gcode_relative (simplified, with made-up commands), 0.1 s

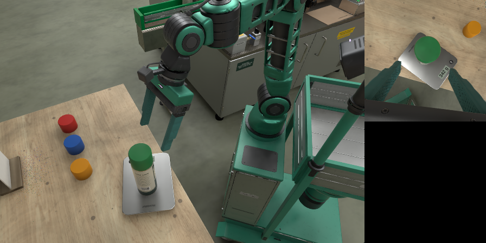R 592 407 271, 21 27 -94, 80 -60 0, 96. Camera 397 792 800, 20 -63 -75, -96 -30 0

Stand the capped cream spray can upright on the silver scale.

M2
